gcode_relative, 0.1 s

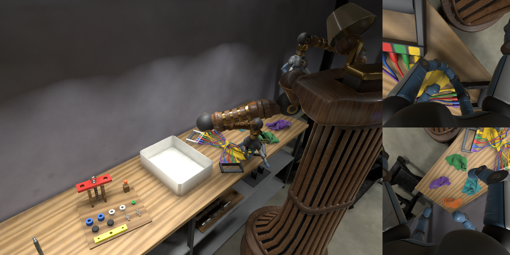R 518 -106 504, 0 0 -100, 89 46 0, 163, tips 0 -148 155, 80 0 179, 0 35 132, -80 0 179. L 326 242 21, 1 1 -100, -88 -47 -1, 163, tips 0 149 154, 10 -1 173, 0 -34 132, -8 -1 173. Base. Camera -903 1095 1170, 80 -26 -54, -28 -96 5

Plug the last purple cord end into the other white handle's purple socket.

T1 G91 G1 X0.0 Y0.0 Z0.0 A0.0 B0.0 C0.0 S162.7
T2 G91 G1 X-4.9 Y-2.6 Z-0.2
